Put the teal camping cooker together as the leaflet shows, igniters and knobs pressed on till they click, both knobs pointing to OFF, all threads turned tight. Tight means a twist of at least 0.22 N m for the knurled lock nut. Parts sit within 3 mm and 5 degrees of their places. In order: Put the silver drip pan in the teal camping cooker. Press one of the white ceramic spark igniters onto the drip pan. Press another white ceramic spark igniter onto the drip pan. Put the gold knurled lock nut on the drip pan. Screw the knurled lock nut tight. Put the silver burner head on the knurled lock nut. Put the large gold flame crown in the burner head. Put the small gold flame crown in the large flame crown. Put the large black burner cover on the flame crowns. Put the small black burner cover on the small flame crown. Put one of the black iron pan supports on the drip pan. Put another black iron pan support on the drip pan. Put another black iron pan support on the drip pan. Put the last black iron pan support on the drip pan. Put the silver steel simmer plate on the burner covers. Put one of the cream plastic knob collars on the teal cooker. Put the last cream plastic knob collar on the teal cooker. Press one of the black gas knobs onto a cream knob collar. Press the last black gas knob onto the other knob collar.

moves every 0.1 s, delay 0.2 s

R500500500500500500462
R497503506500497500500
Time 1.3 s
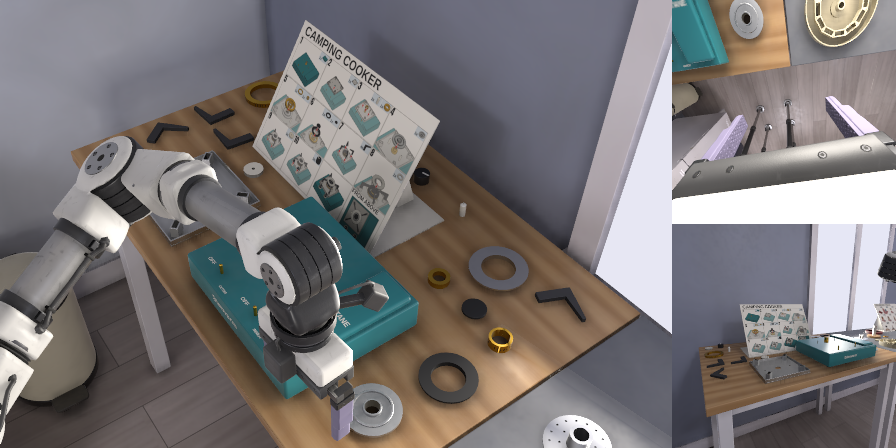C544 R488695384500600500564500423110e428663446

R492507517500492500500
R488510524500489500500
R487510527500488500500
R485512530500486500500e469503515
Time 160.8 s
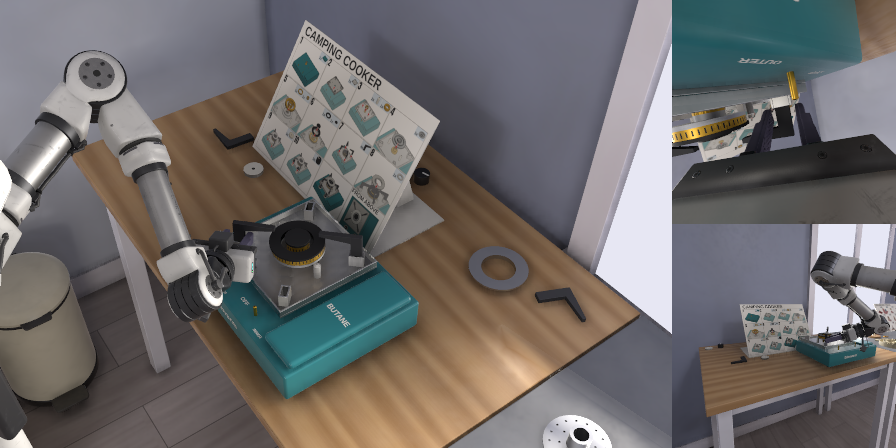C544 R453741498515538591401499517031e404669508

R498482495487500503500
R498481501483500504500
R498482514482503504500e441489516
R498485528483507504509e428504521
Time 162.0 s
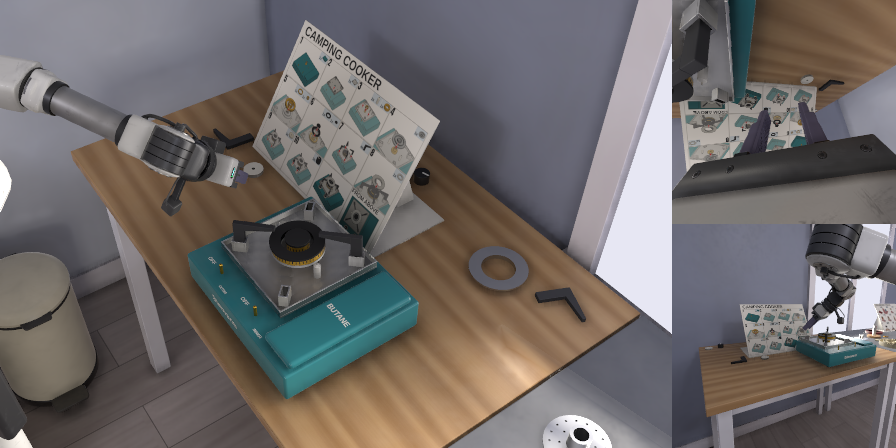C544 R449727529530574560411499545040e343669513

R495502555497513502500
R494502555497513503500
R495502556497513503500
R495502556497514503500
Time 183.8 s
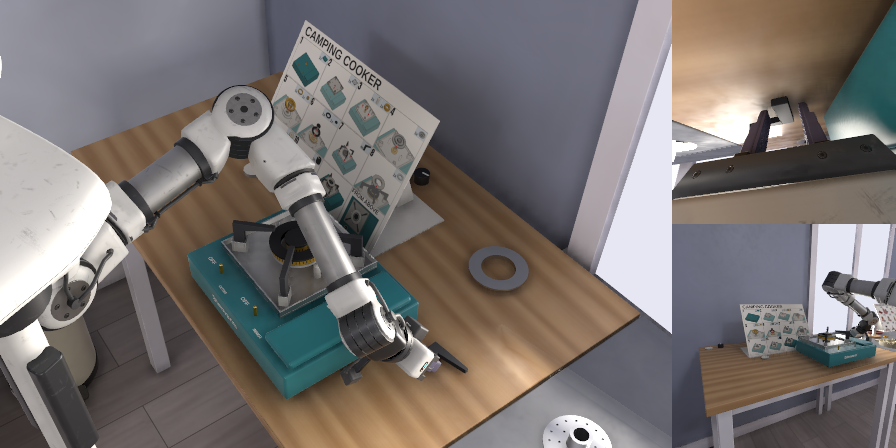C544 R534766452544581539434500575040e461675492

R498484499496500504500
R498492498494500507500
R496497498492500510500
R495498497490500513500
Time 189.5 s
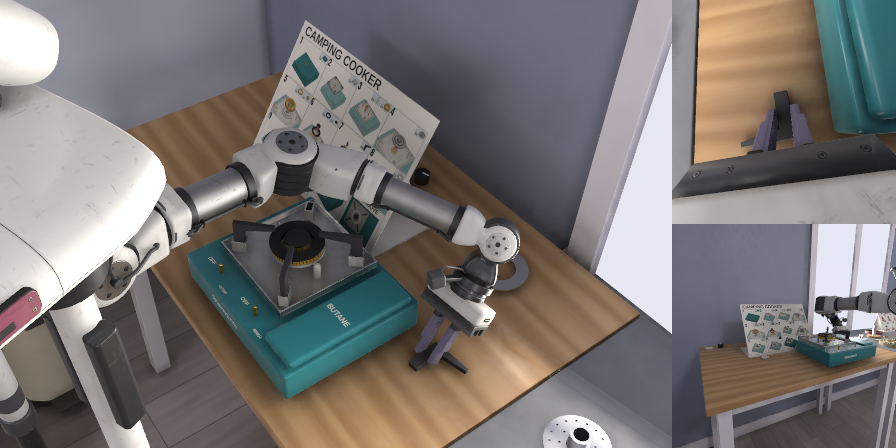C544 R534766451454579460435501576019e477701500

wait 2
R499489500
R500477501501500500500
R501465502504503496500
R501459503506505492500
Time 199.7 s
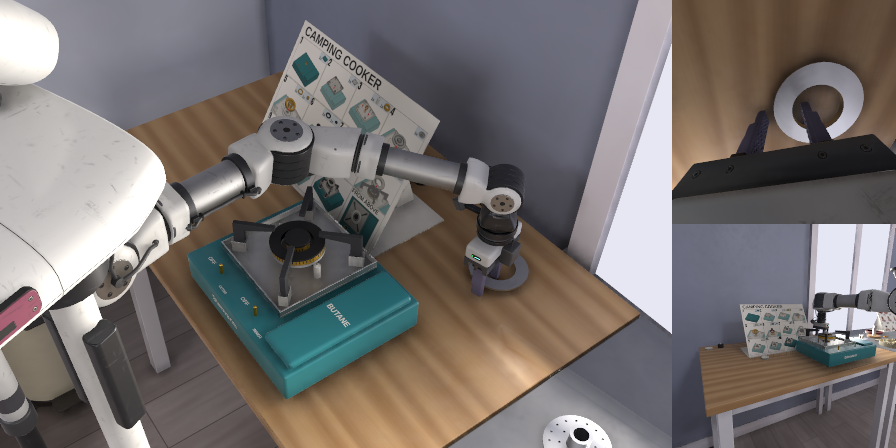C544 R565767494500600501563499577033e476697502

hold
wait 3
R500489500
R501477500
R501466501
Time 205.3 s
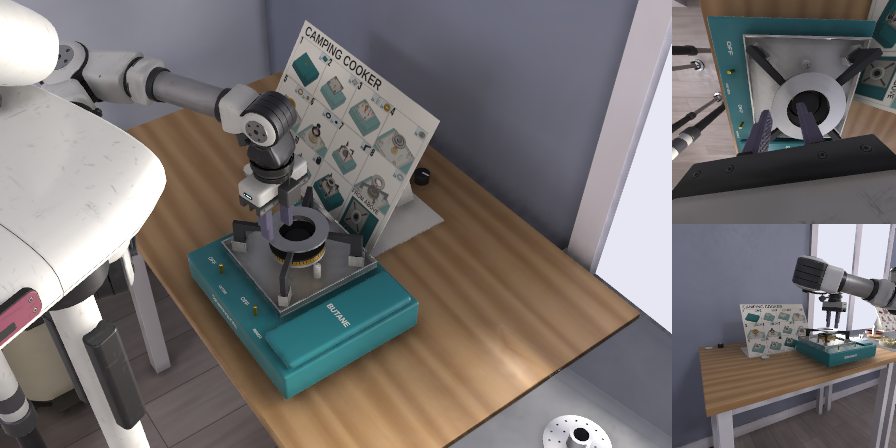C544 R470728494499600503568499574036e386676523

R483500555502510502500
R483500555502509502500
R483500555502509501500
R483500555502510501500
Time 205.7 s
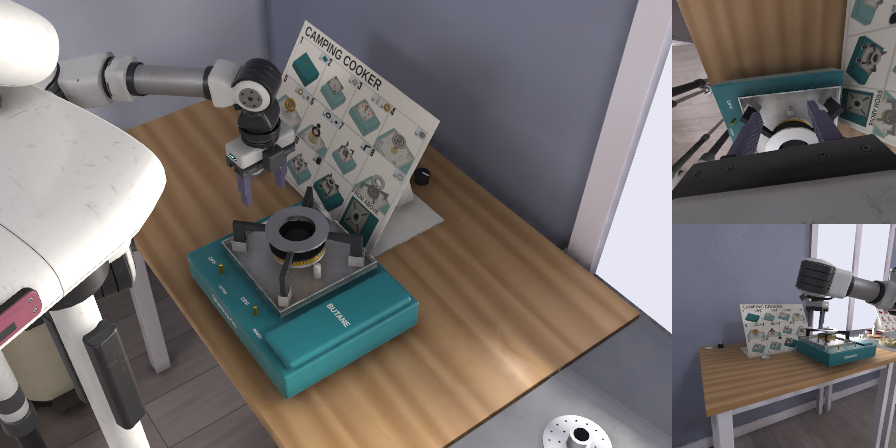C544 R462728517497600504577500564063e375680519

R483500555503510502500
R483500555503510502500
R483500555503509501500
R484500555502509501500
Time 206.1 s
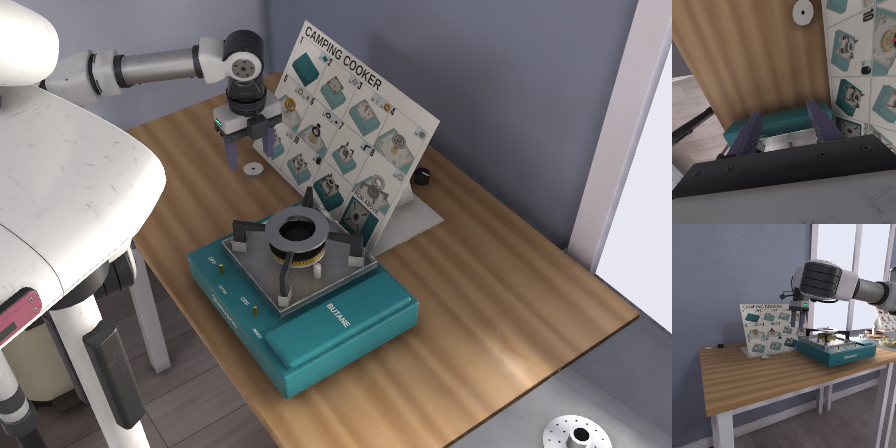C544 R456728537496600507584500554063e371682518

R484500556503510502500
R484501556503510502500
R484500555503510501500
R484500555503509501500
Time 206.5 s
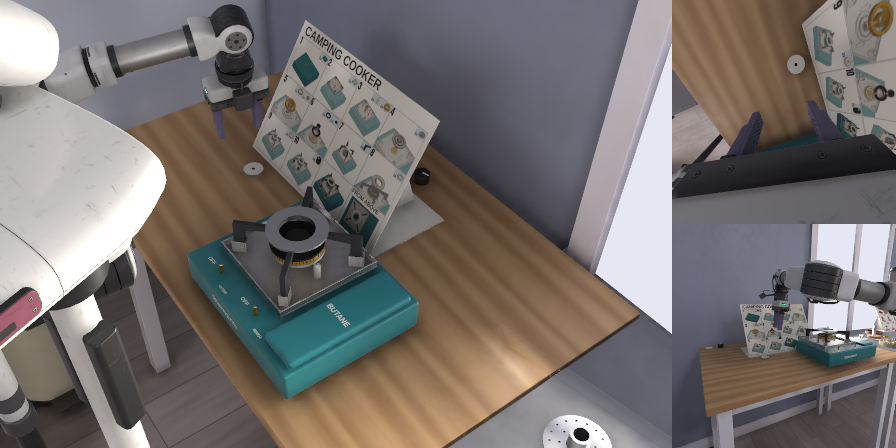C544 R447728563495599511592500540063e370683517

R484500555503509501500
R485500556503510501500
R485500556503510500500
R485500556503510500500
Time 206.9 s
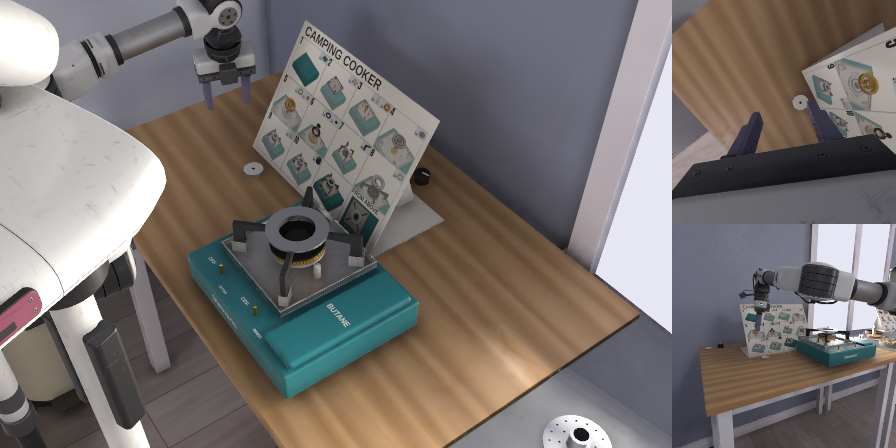C544 R440728585496599514596500527063e374683520

R485500555503510501500
R486500555503509501500
R487499551503508501500
R488499546503508500500
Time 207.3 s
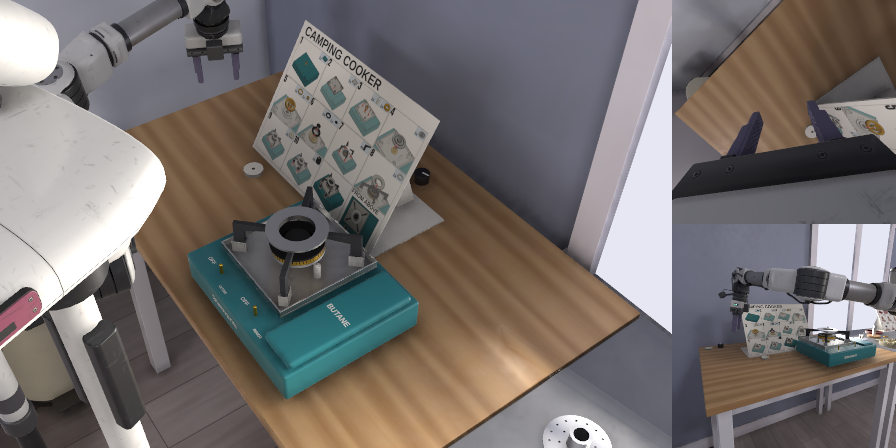C544 R433728608498599517599500513063e385683524

R490499540503507500500
R492500533502506500500
R497500520
hold
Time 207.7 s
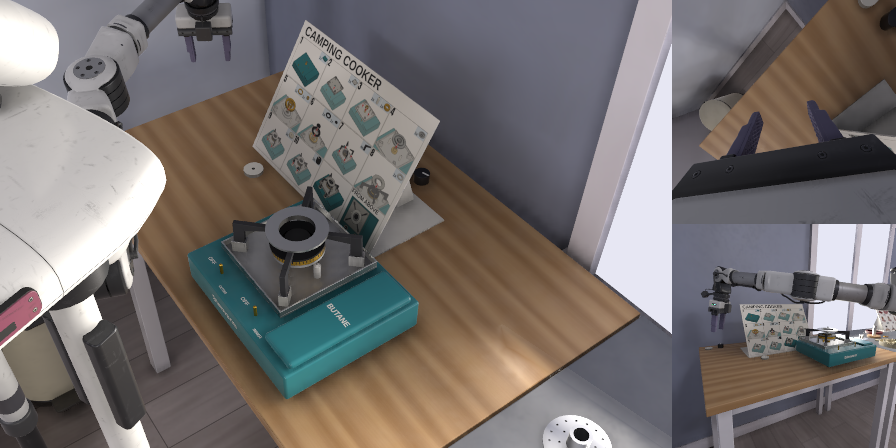C544 R427728625500598519600499503063e403683527

R501498502502500501500
hold
hold
hold
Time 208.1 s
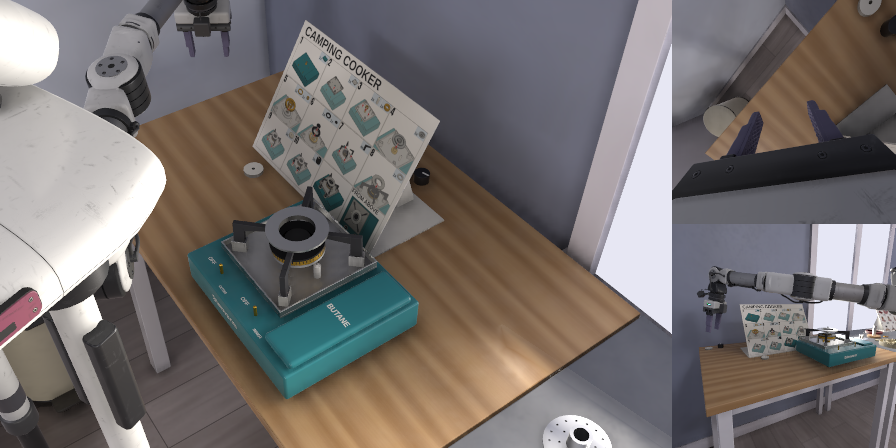C544 R427728627499598521600500502063e406683528

hold
B503502498
B511507494
R501501501 B523513487
B536520480
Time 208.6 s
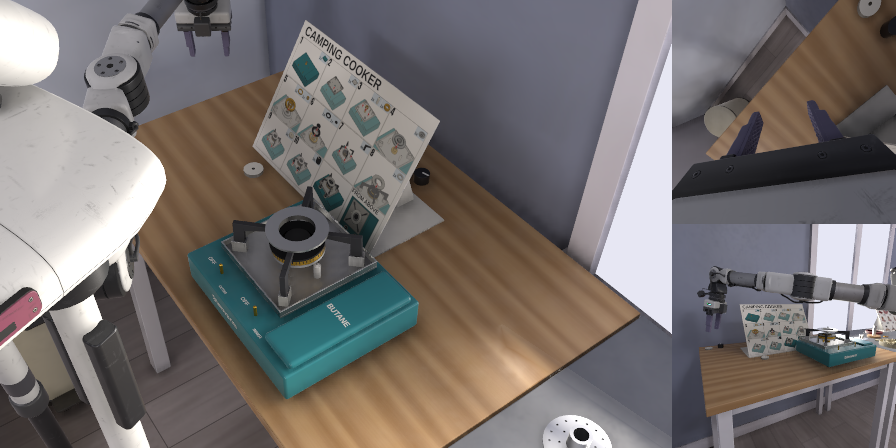C544 R428727627500598521600500502063e407683529

B546525475
B553529472
B556530470
B555530469
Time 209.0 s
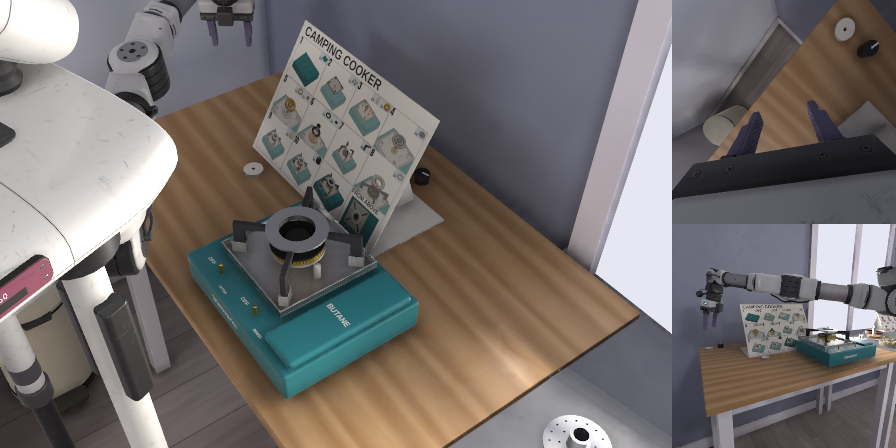C544 R441728639501598521600500497063e415683541

B551528471
B545525475
B536520481
B524514487
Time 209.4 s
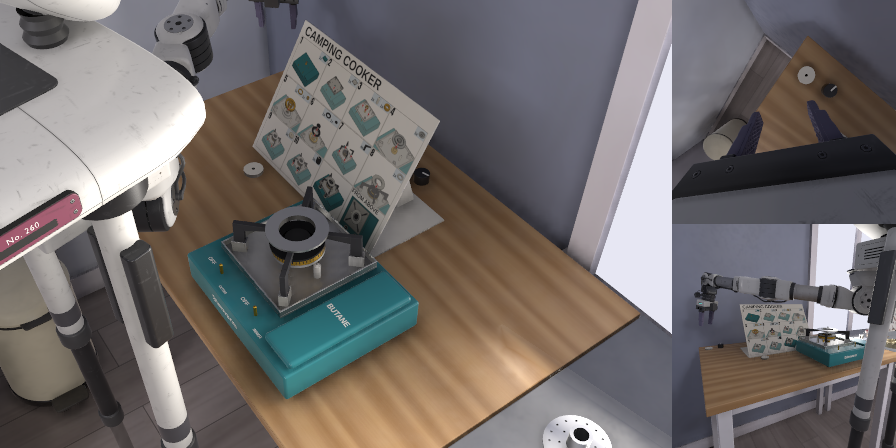C544 R468728661503598521599500487063e434683568

B511506493
hold
hold
hold
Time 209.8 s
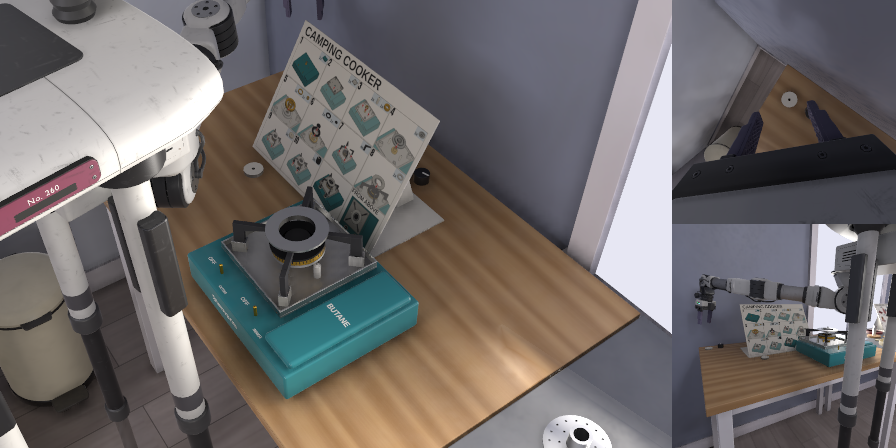C544 R478728668503598520599500484063e439683574

hold
hold
hold
hold
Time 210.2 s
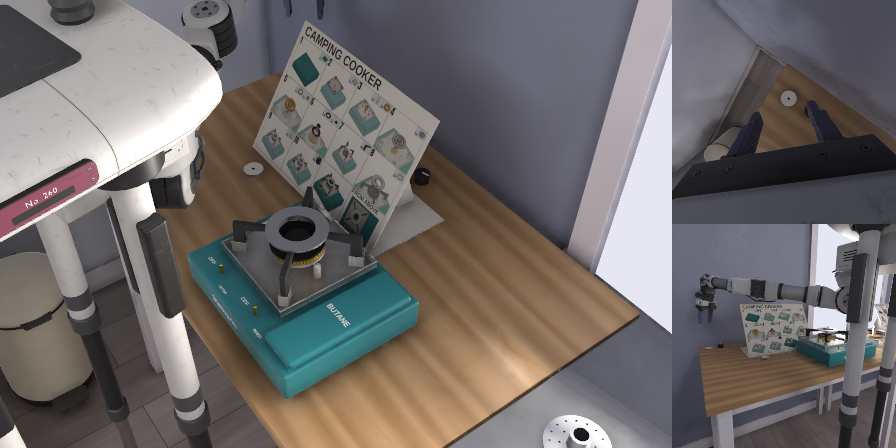C544 R478728667503598521599500484063e439683573

hold
R502512499
R503524499
R502533499
R502535500
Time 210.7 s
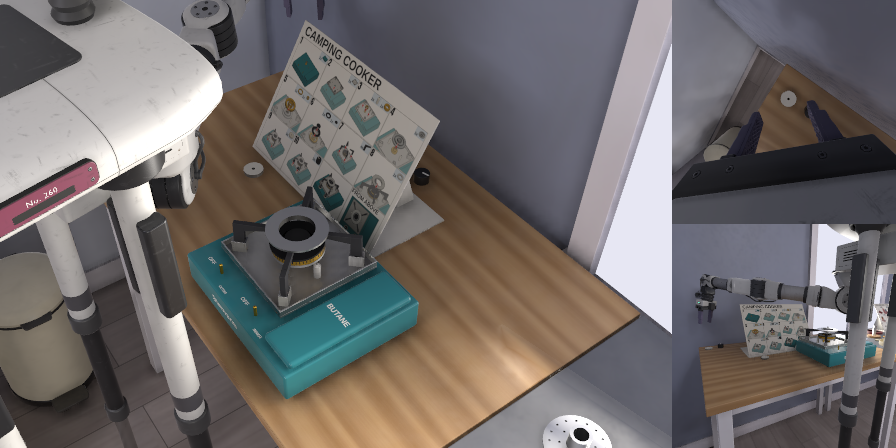C544 R478729667503598521599500484063e439684574

R501536499
R500536500
R499536500
R500535500
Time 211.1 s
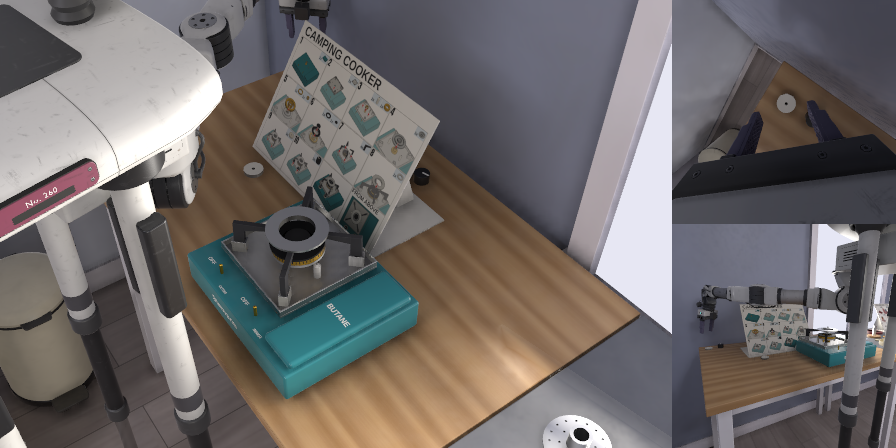C544 R479745667503598521599500484063e436693575

R500532500
R500526500500501500500
R500515500
hold
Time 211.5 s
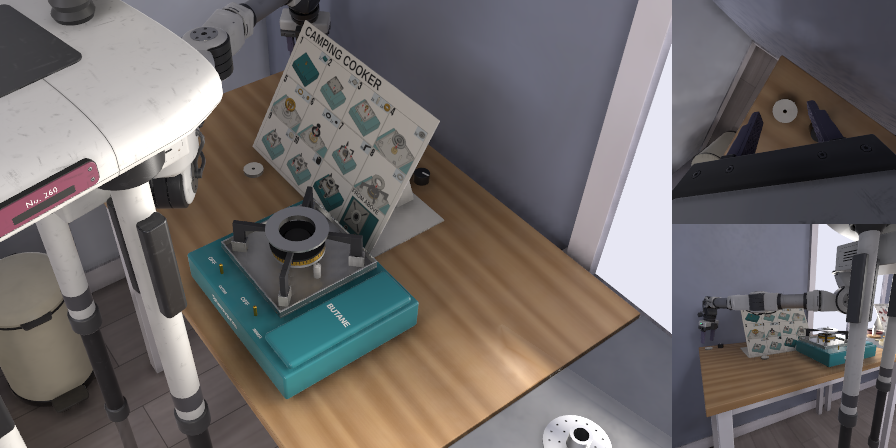C544 R479759667503598521599500484063e436699574

hold
hold
R499505499
R498511498500499499500
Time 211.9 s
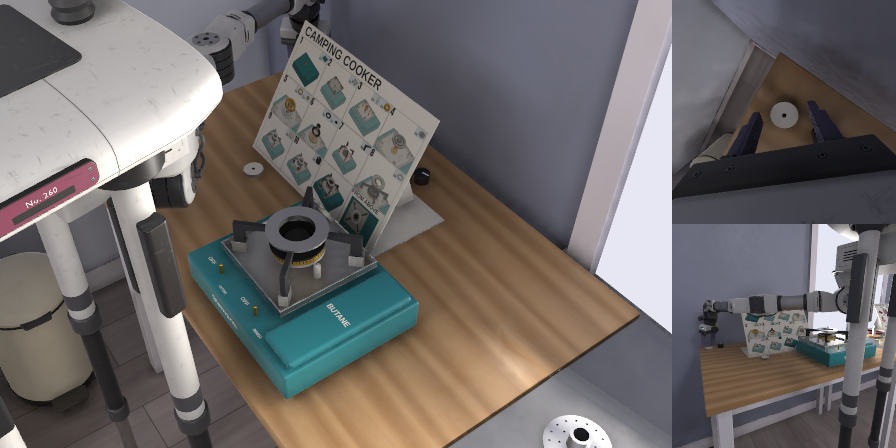C544 R479762667503598521599500483063e436700574

R498512499
R499509500
hold
hold
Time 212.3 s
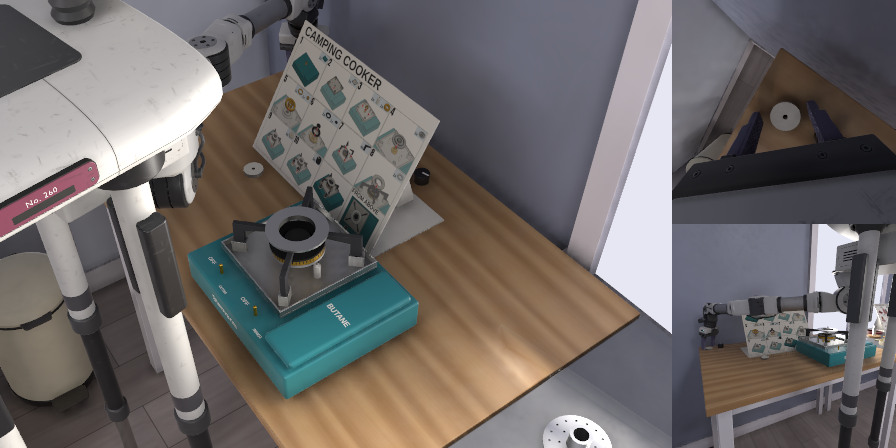C544 R478766667504598521599499484063e435702574

R501500500
R500500500500500500460
R500501500500500500460
R500501500500500500460
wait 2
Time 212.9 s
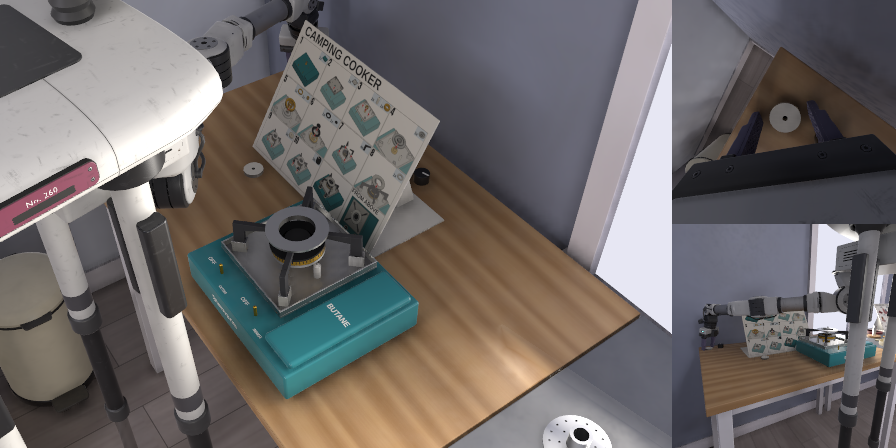C544 R478766667504598521599499484063e435702574

R500500500500500500460
R500500500500500500490
R500500500500500500490
R500500500500500500490
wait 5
R500490500
R500480500
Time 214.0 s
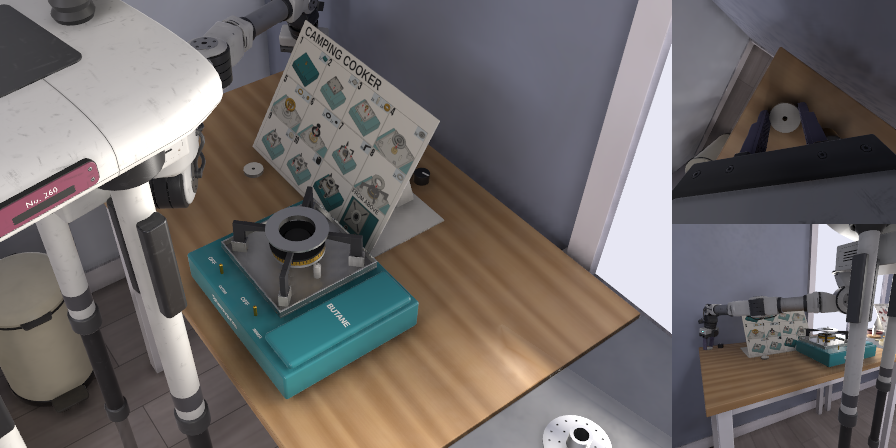C544 R478767667504598521599499484040e435702574

R500471500
R500467500
R500460500
R499454500
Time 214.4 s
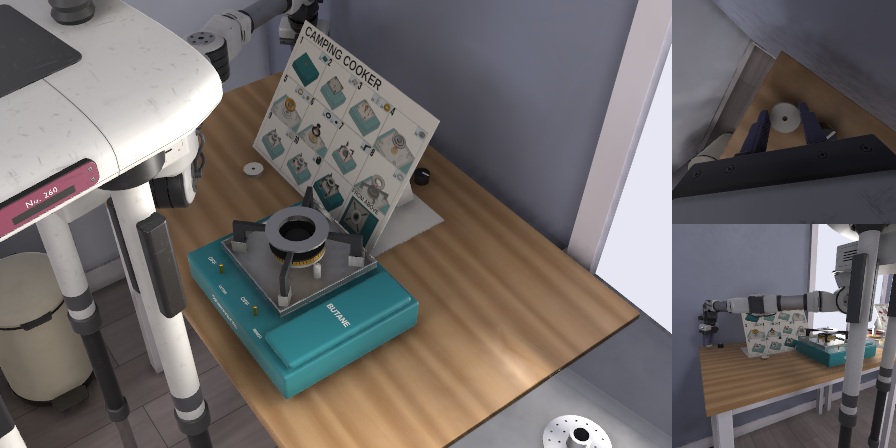C544 R478760667504598521599499484040e434699575

R499452500
R500455500
R501465500
R500475500
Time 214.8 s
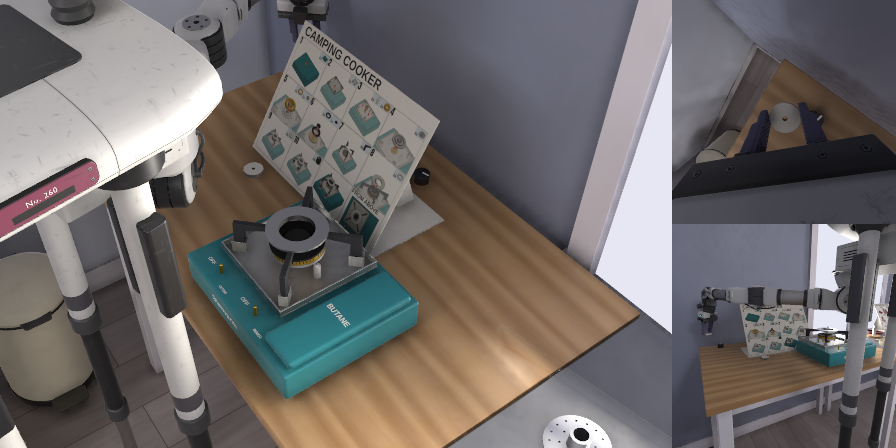C544 R478742667504598521599499484040e434690575

R500487500
hold
hold
hold
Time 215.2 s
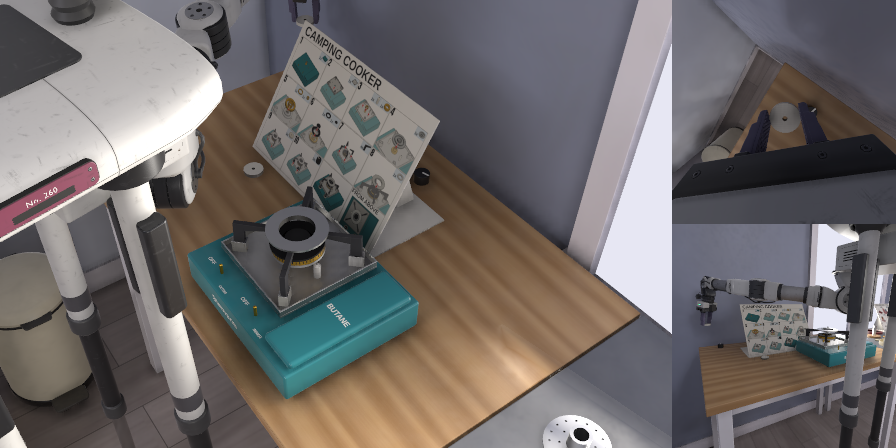C544 R478730666504598521599499484040e436684574

hold
B496498504
B484495515
B469489530
B456484543
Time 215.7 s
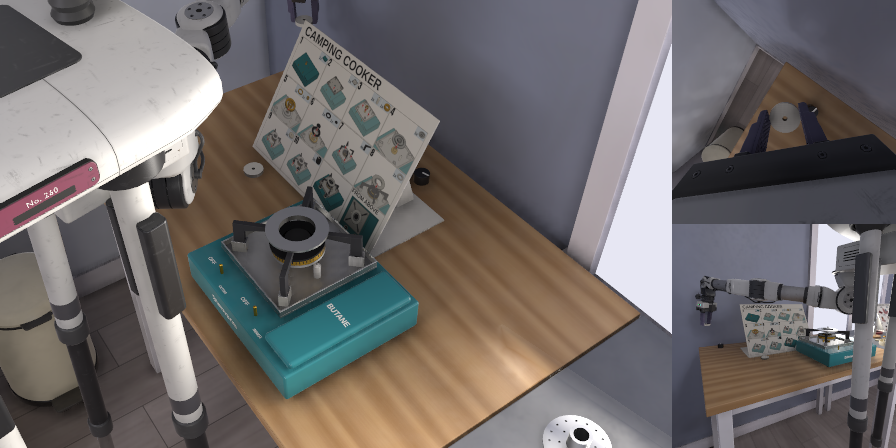C544 R476731666504598521599500485040e436684574

B451482548
R500499500500500500500 B453483545
B463487536
B479493521
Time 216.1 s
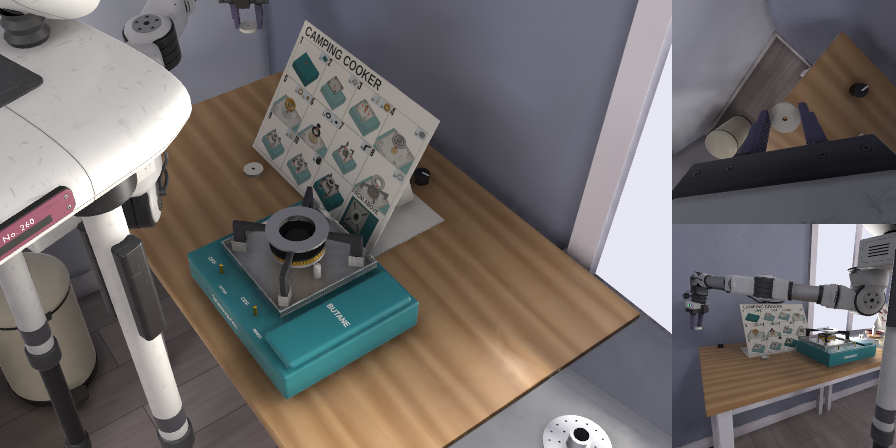C544 R441730658501598521600499497040e414684563

B490498510
B487502510
B472503520
B456504531
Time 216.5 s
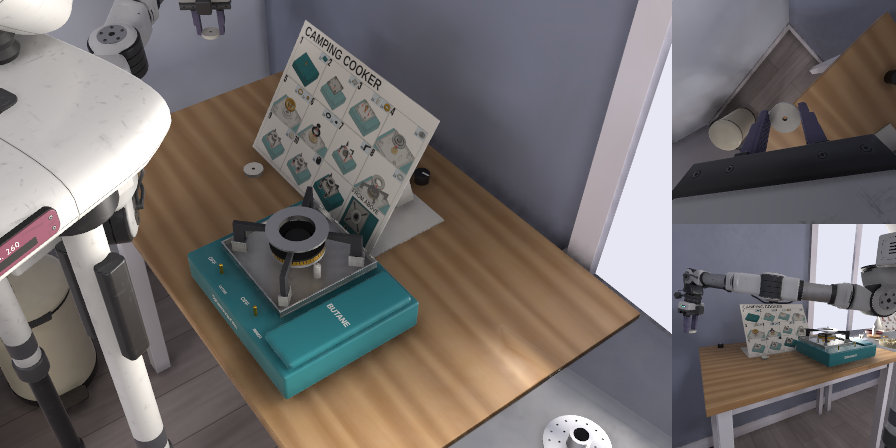C544 R422731652499598521600500503040e399684553

B444504538
B440504540
B443504539
B451504534
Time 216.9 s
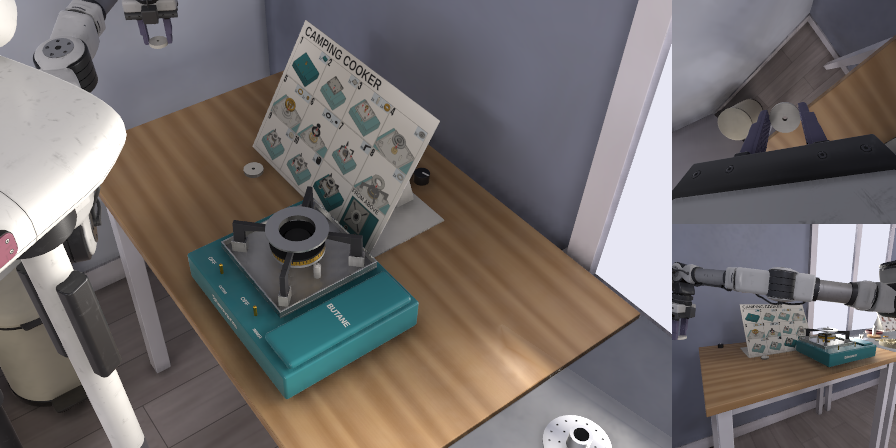C544 R385730639498598521599499513040e373684538

B463503526
B478502516
hold
R502502501
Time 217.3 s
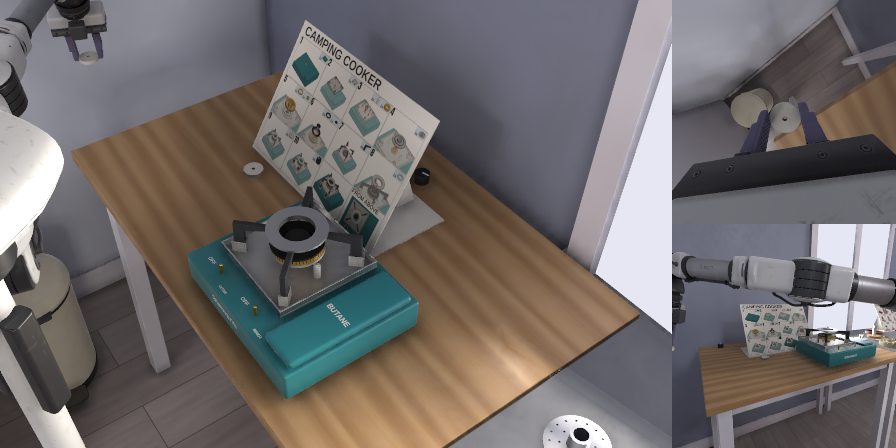C544 R357730625496598521598499521040e352684524

hold
hold
hold
hold
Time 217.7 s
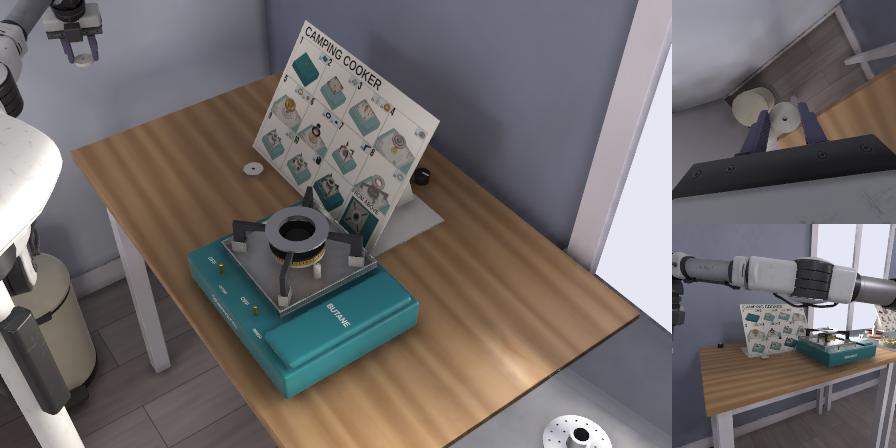C544 R358730626496598520598500521040e353684524

hold
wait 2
R508500488500502500500
R516500476500504500500
R519499468500505500500
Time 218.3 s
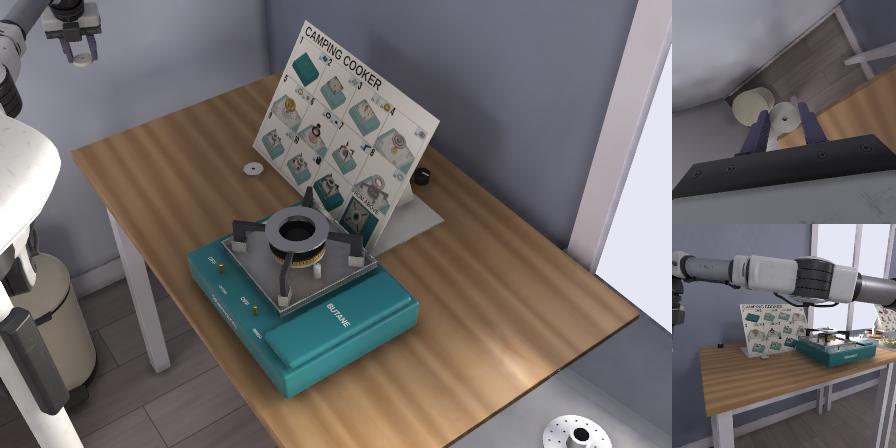C544 R357730625496598521598500521040e352684524

R521499466500505499500
R525500460499506499500
R528500454499507499500
R530499451499508500500
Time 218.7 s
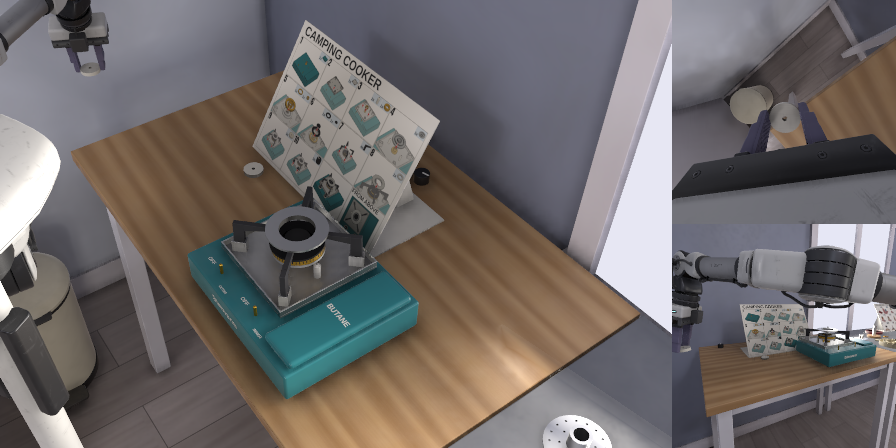C544 R365730614497598521599500515040e336684518

R531499450499508500500
R532499450499508500500
R532499450500508499500
R532499450500508499500
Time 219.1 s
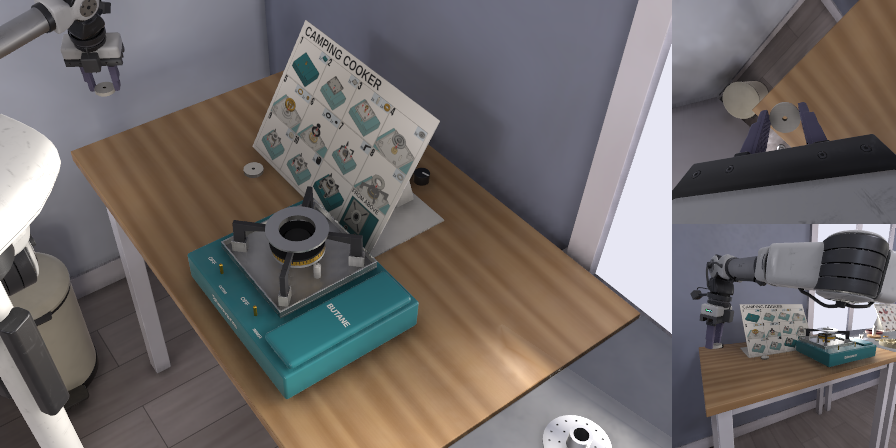C544 R377730595499598521600500505040e325683510

R531500450499508500500
R532500450499508500500e496502497
R532499450499508500500e497501498
R532499450499508499500
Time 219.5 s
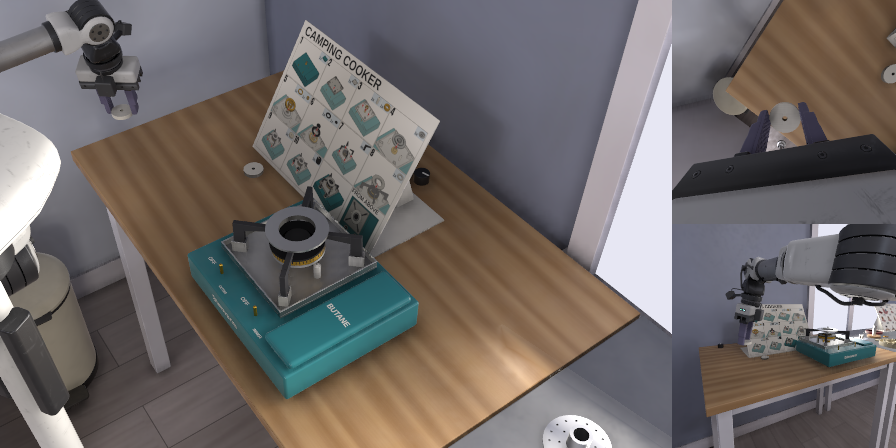C544 R392730572501598521600500492040e319682506

R532499450499508500500
R532500450500508500500
R532500450500508500500
R531500450499508499500
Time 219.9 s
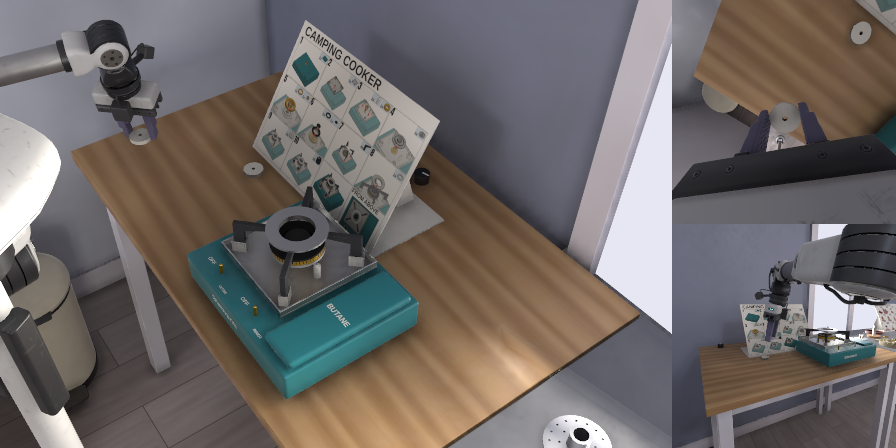C544 R404730554504598521598500482040e319681506

R531499450499508499500
R531500450499508500500
R532500450500508500500
R532500451500508500500
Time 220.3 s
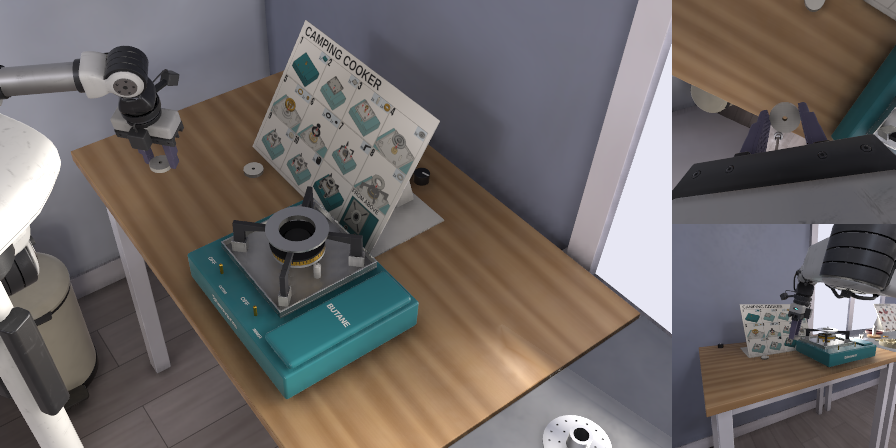C544 R419730531507598520595500470040e327678511

R531500450499508500500
R531500450499508500500
R531500450500508499500
R531500450500508499500
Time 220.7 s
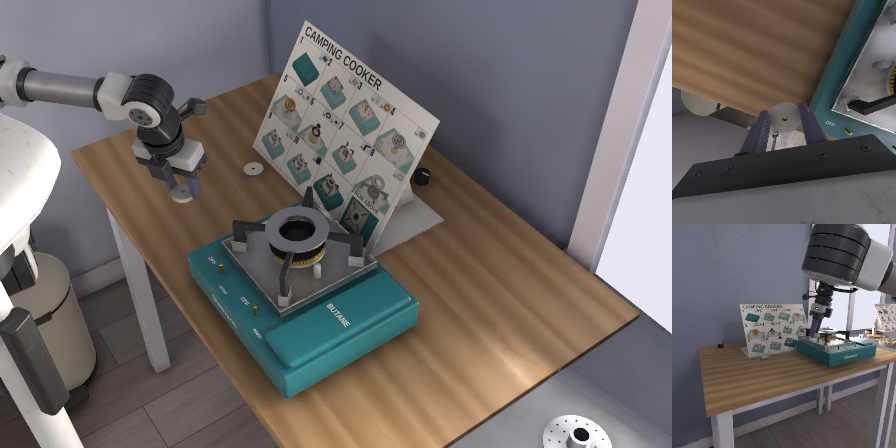C544 R430730513508598519592500461040e337675516

R531500450499508500500e556492513
R531500450499508500500e560493510
R531500451499508500500e562491505
R530503451500508500500e564493501
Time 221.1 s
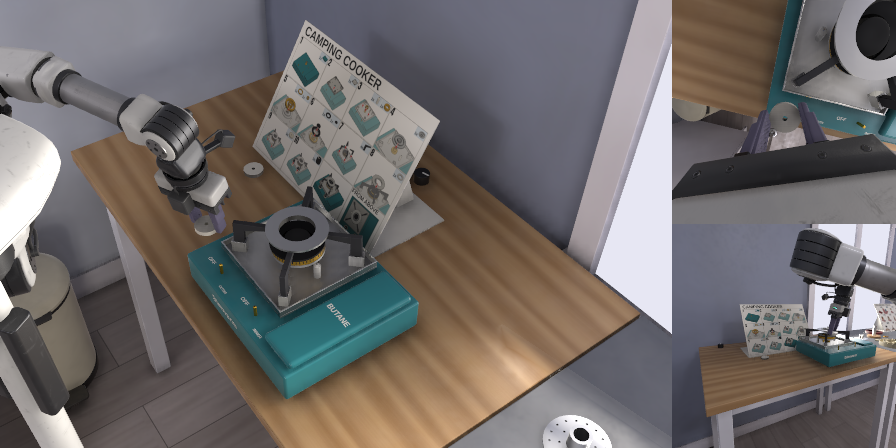C544 R444730492510598518587500450040e358671523

R530507452500508500500e565495497
R526514458500507499500
R520519467499505499500
R513523479499503500500
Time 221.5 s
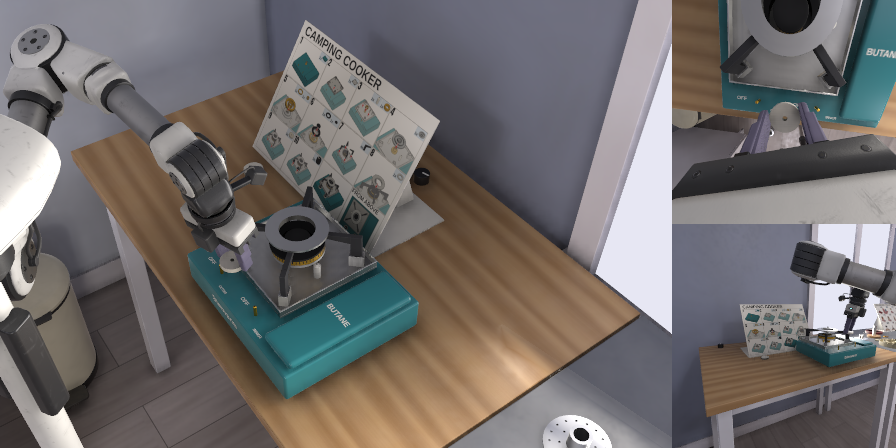C544 R458732470512598517580501440040e391667523

R507524489499502500500
R503517495
R500507498
hold
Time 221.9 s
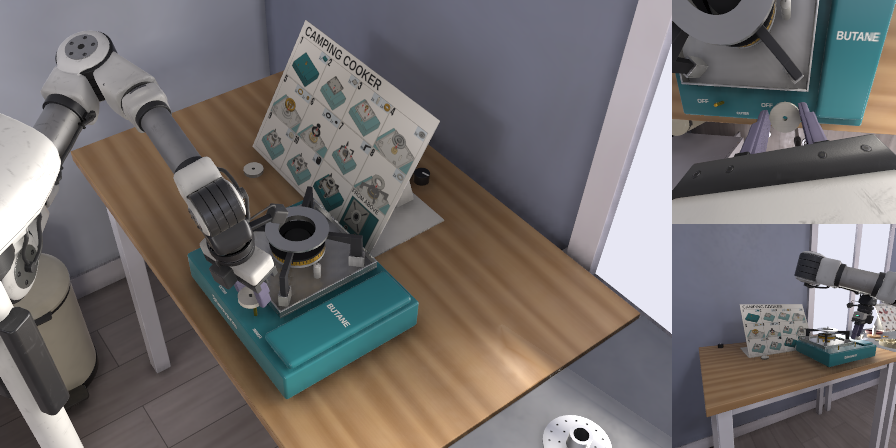C544 R463741462513598516577500437040e400670522

hold
R501502502501500500500
R503504504
R503504503
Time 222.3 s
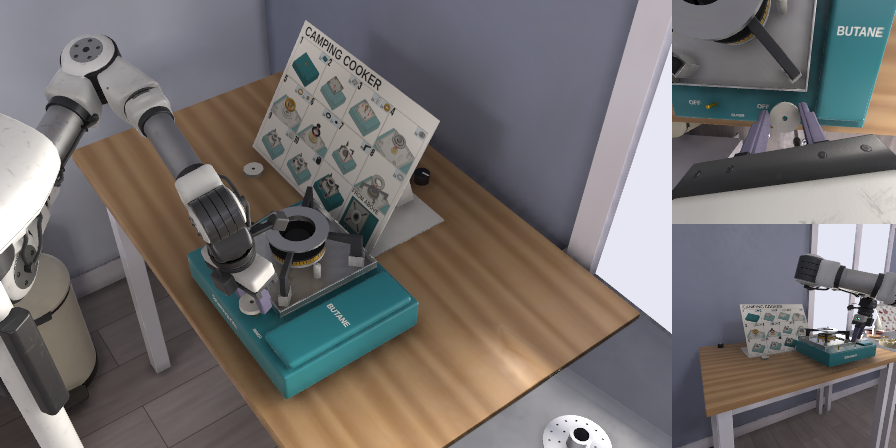C544 R463742462513598516577500437040e401671522

R501503501
R500505500
R500507500
R500506500
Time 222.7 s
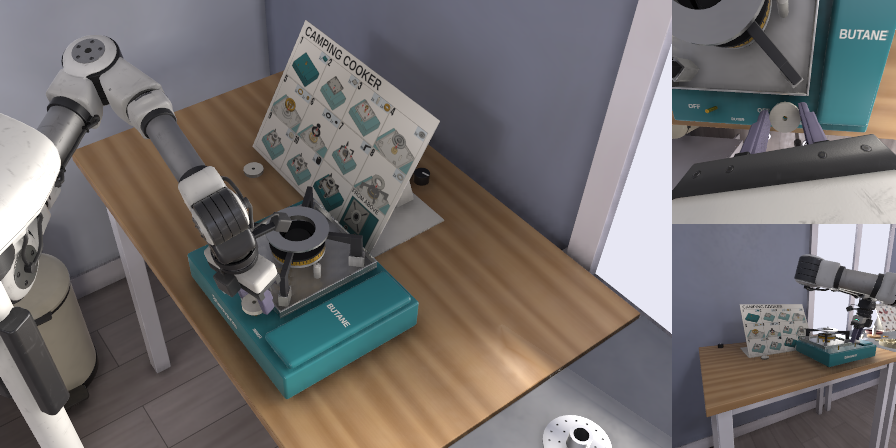C544 R464744463513598516577500437040e401672522

hold
hold
hold
R500504500
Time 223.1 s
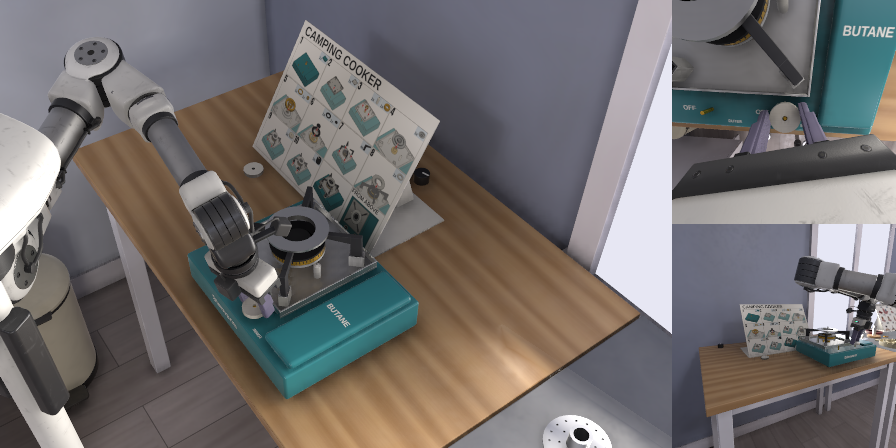C544 R464746463513598516577500437040e401673523

R500508500
R500510500
R500508500
R500505500
R500502500500500500513
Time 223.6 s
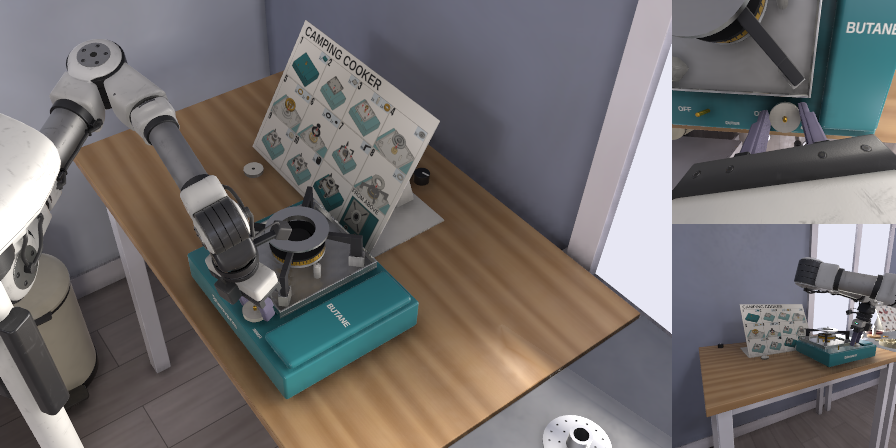C544 R464749463513598516577500437040e402674523

hold
hold
hold
hold
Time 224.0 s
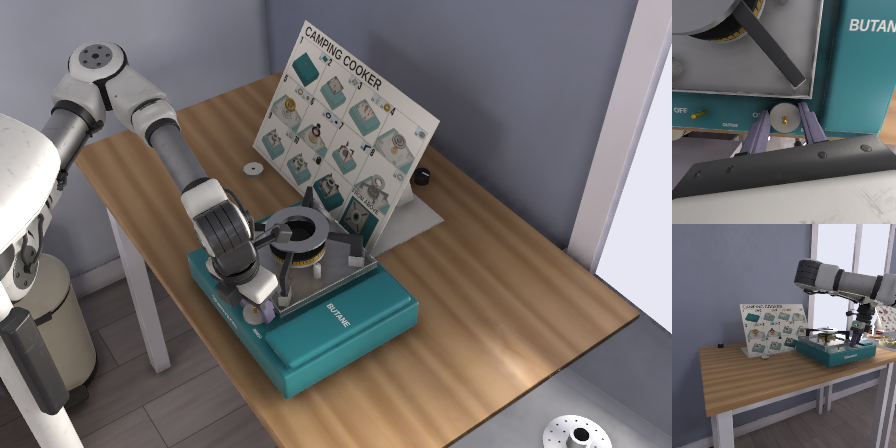C544 R464750463513598517577500437047e402674523

hold
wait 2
R500489500
R498477502
R489472512
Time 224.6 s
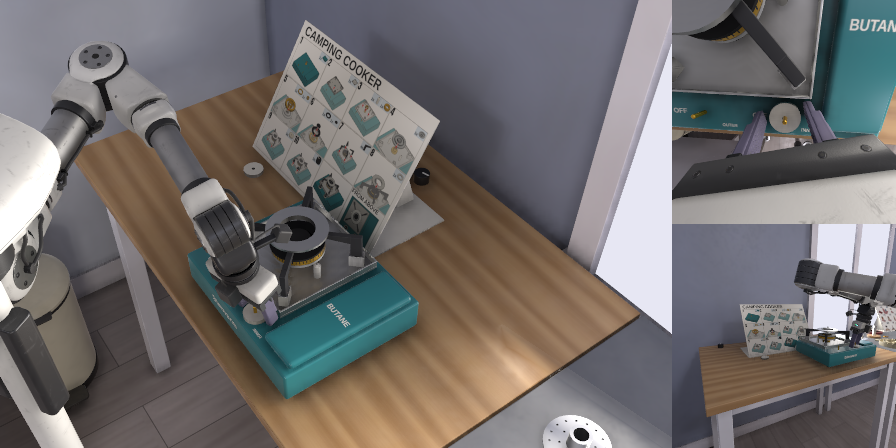C544 R464748463513598516577500437053e402674523

R478476523499500501510
R469485534498500501500
R464493540498500502500e429508508
R461498542498500502500
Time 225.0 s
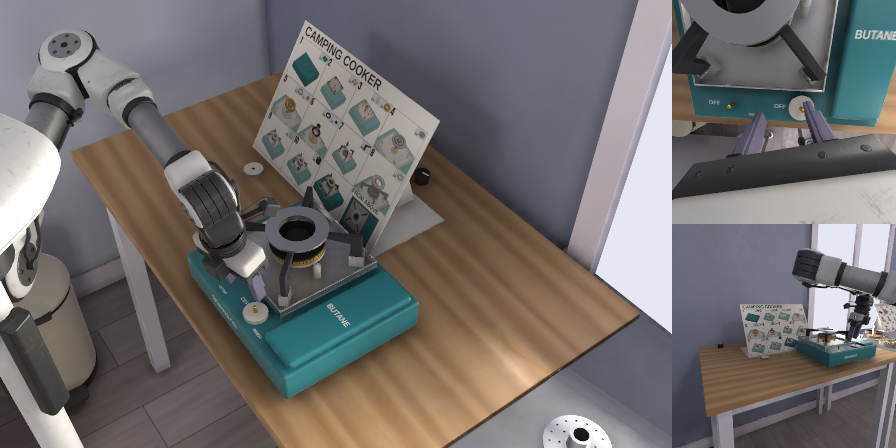C544 R458739469513598516577500436053e392670524

R462500542498500502500
R464500544499500502500
R466500546499500502500
R470500548498500502500
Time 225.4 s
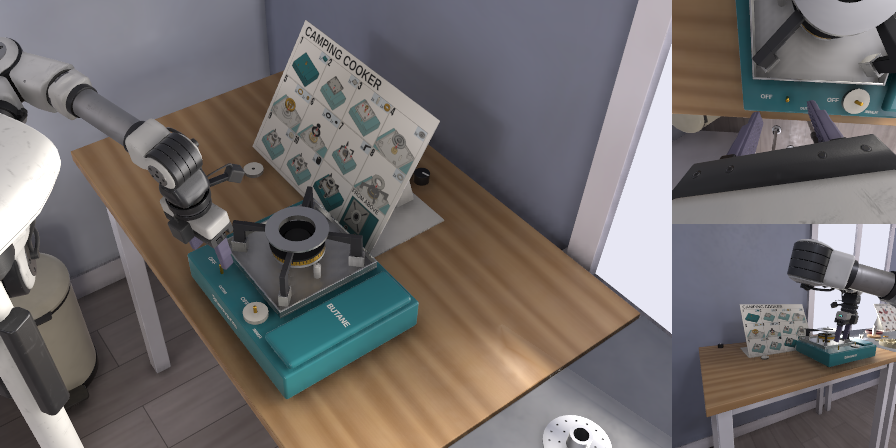C544 R440738488510599512577500436063e354675523

R474500550498500502500
R479501553498500503500
R484501554498500503500
R492501555498499503500
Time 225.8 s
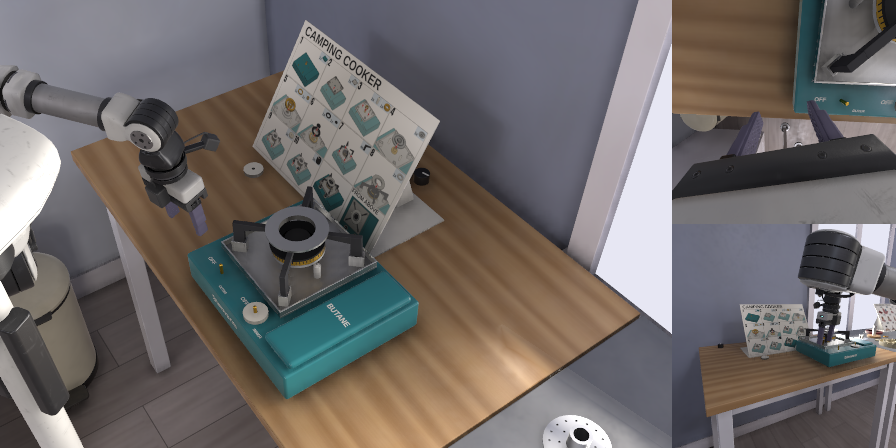C544 R429738506508599509577499436063e338678517

R500500556499499502500
R510500555499500502500
R518501553499500502500
R525501551499500502500
